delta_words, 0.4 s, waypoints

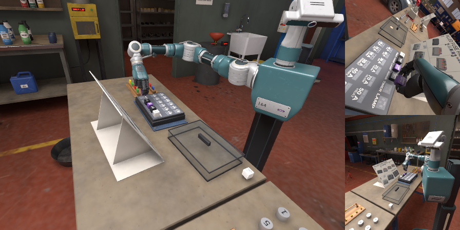R -134 431 928, 1 100 0, 39 -1 -92, 23, tips 15 26 124, 24 65 125, 6 64 125, -10 43 56, -22 42 51. Base. Camera 545, 3 53 85, 100 -5 0

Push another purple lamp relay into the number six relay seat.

R left 22 down 19 away 59 ccw 4 close 15t500514497i499493498m500493497r500500500l500500500
